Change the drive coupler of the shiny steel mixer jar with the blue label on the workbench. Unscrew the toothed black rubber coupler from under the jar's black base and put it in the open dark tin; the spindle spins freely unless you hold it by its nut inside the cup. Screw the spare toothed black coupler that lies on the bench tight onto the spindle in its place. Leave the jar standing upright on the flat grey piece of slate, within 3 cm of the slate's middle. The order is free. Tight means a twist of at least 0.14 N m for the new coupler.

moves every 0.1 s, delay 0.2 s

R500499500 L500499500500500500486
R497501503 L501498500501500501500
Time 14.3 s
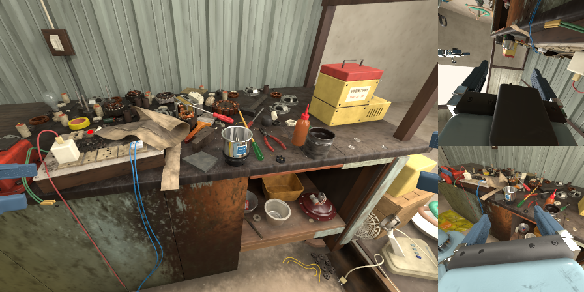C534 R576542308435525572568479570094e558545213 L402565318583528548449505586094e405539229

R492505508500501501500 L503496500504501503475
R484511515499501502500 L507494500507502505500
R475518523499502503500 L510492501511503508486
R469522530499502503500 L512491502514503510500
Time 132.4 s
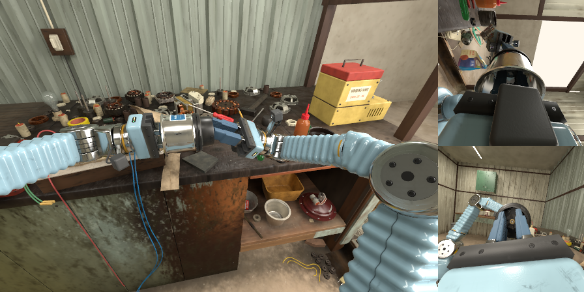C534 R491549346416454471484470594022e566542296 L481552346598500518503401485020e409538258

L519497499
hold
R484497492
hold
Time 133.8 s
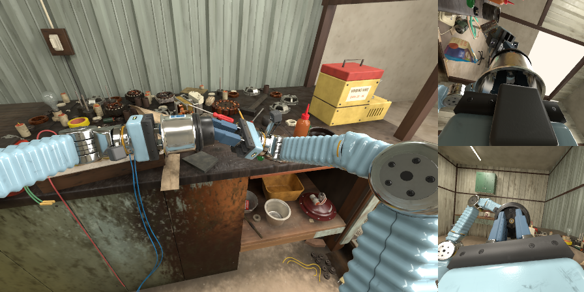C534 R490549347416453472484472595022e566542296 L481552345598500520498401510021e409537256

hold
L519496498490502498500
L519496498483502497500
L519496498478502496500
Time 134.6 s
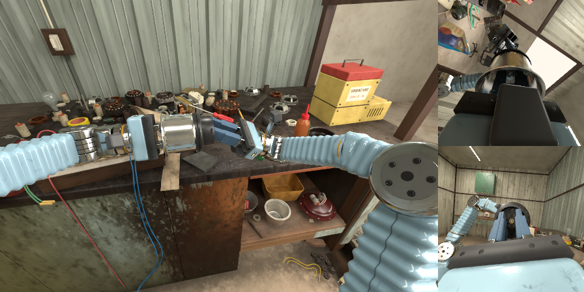C534 R490549347416453472484472595022e566542296 L481552346598500519493407537022e409537257

L519496498480502496500
L519496498487502497500
hold
hold
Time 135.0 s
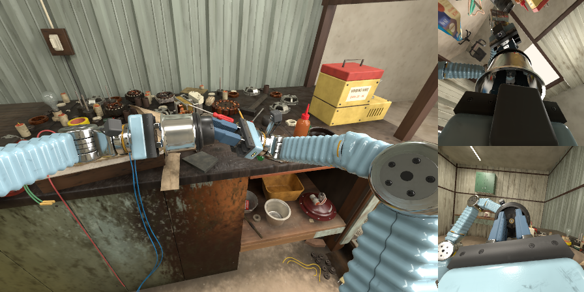C534 R490549347417453472484471595022e566542296 L481552346598501519489420558022e410537257

hold
hold
L519495499475502495500
L520495499451501490500
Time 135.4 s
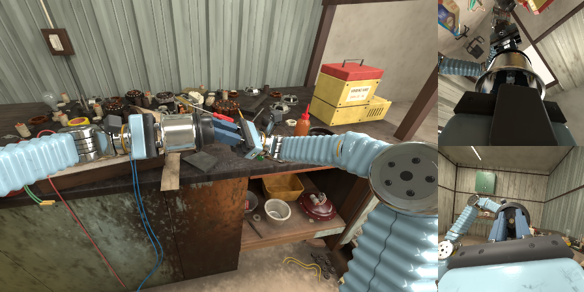C534 R490549347417453472485471594022e566542296 L481552346598500519488422562021e410537257

L519495500438501488500
L519495500435501487500
L518496501433501487500
L519496502435500487500e499502508
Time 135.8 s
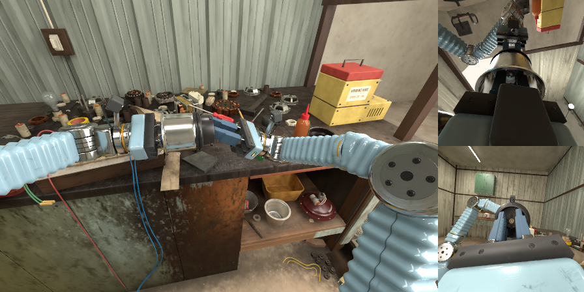C534 R490549347417452473485473595022e566542296 L481552346598501518482487598022e410537257

L519496501436500488500
L518497502433499487500
L518497502435499488500
L518499502438500489479
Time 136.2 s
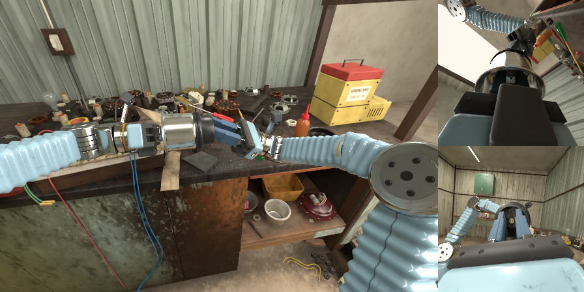C535 R490549347417452473485473595023e566542296 L481552346599500517488570571021e409538258

L518498502451499491500
L518498501468499495500
L517498501483499498500
hold
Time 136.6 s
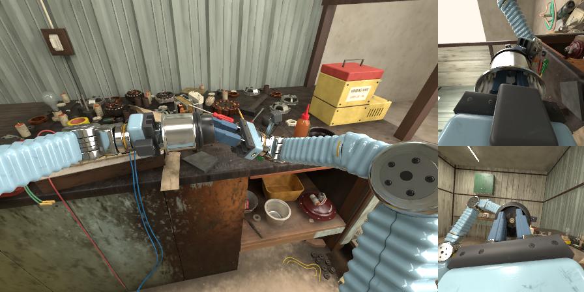C535 R491550347416452473485473595023e566542296 L481552346599499517498598518022e409538259

hold
hold
hold
hold
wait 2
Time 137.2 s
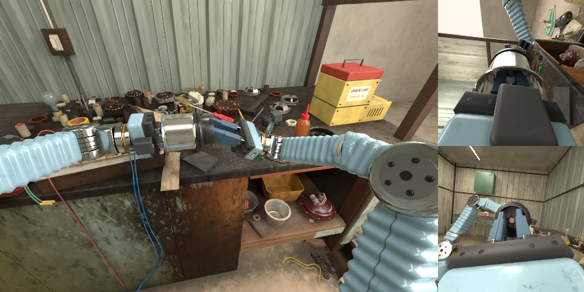C534 R490550347416453473485471595023e566542296 L481552346599500517499600509021e409538259

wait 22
R488496490 L513498500
R493496491 L509498498
R499496493 L505498497
R503497495 L501499497
R507497497 L500499498
R510498499499499499500 L499500499503499501500
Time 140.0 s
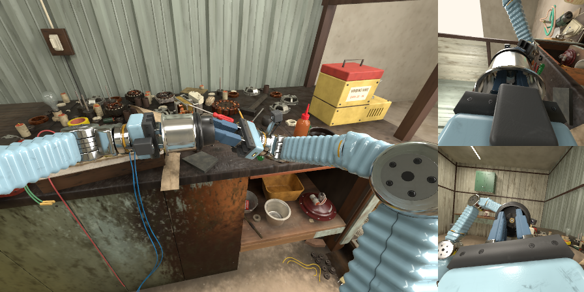C534 R491549346416454471484471594023e566542295 L482552345599500517499600509020e410537258

R508498502490499498500 L500499499521500504500
R504498502480499496500 L499498499541500508500
R501498502475500495500 L499498499552500509500
R500498501474500495500 L500498499554500509500
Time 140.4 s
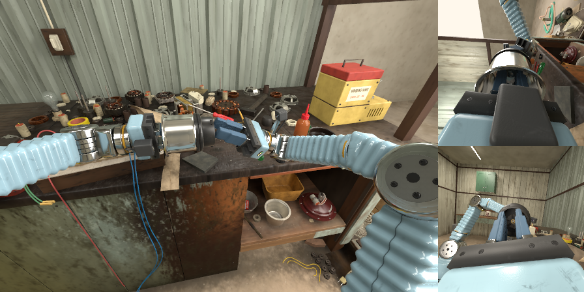C534 R494549347415453474482480596022e567541292 L482552345598501517495596527020e410537257

R499499502474500495500 L500499499553500509500
R499499502473500495500 L500498499554500510500
R500499502474501495500 L500498499553500510500
R500500501474501495500 L500498499553500510500
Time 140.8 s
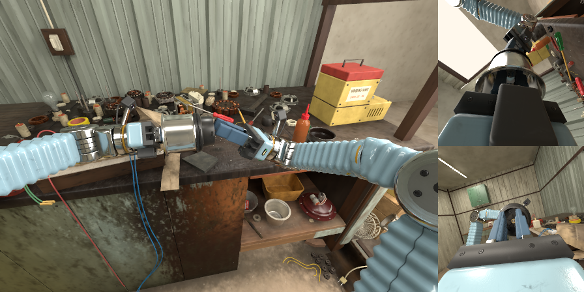C534 R494549348412453490481514597022e568539286 L481552345598500518485557581020e409537257

R500500501474500495500 L500498499554500509500
R499500501474500495500 L500498499554500509500
R499500502474500495500 L500498500553500510500
R500500501474500495500 L500498500553500510500
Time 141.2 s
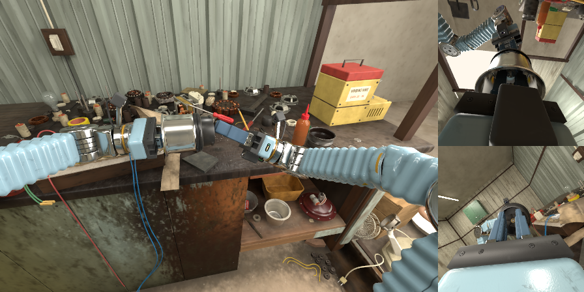C534 R494549349409458507484550585022e569536277 L481552345598500518482482597020e409537257

R500500501474500495500 L500498499554500510500
R500501500474500495500 L500497499553500509500
R500501500474500495500 L500497499554500510500
R500501500474501495500 L500498499553500510500
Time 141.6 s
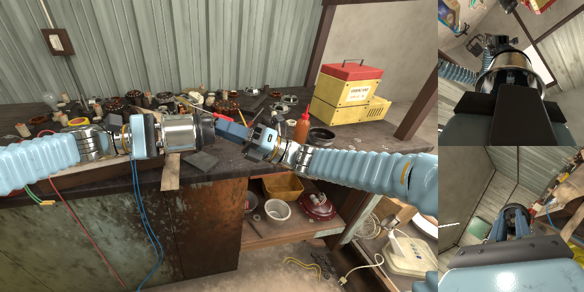C534 R494550350407470521488579560022e569535267 L481552345598500518490418557020e409538257

R499501500474500495500 L500498499554500510500
R499501499475500495500 L500498499550500509500
R500500500484500496500 L500498499533500506500
hold
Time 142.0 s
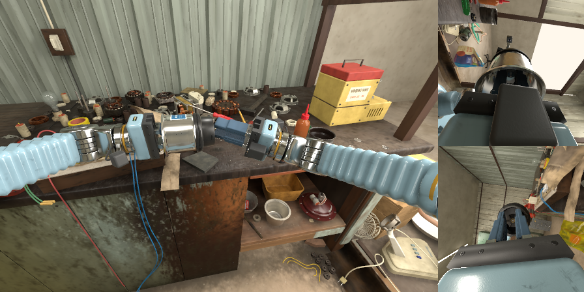C534 R493551350405488530495597522022e569534258 L481552345598500518505404474020e409538258

R501499499499500500500 L500498499502500500500
R500498499
R500498499
R497499499 L500498499502500500500
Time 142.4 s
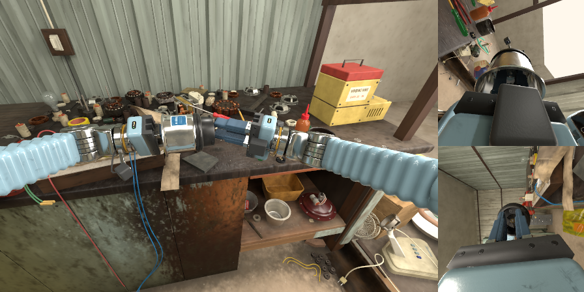C534 R493551350405493531497599512022e568534257 L481552345598500518508411456020e409538258

R494499498 L500498499504500501500
R491499497 L500498499505500501500
R492499497 L500498499503500500500
R493499498 L501498499
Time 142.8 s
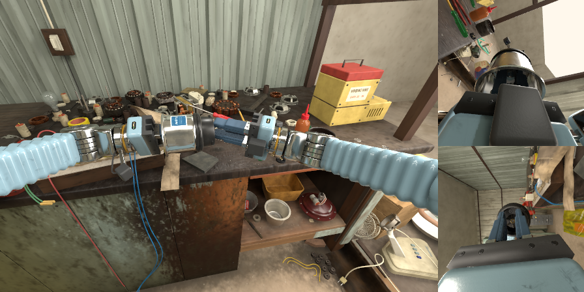C534 R492551350405493531497599513022e568534258 L481552345598500518509412453020e409538258

R494498498 L503498500
R493498497 L506498499
R492498496 L509498499
R490498496 L511499498
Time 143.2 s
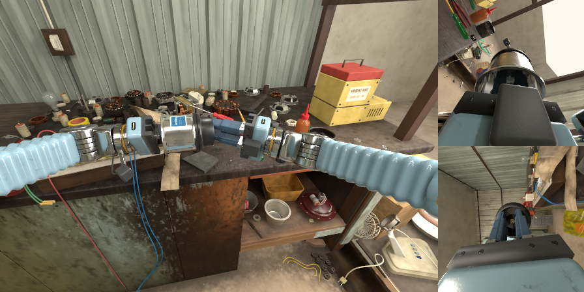C534 R490552350405493531497599512022e568534258 L481552346598500518509413451020e409538258

R488498495 L513499498
R486498495 L515499498
R484497494 L517498497
R483497494 L518498497
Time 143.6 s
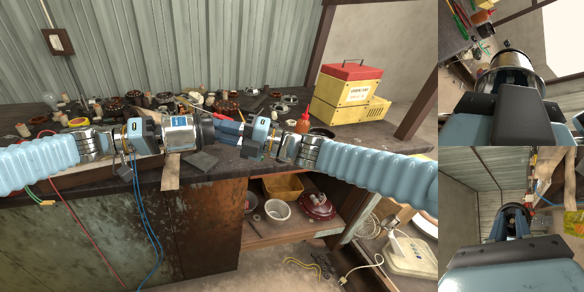C534 R490552350406494533497599512022e568534257 L481552346598500520509413451020e409538257

hold
hold
R482496493 L518497497476503495500
R482496493504496501500 L518497496452503490500
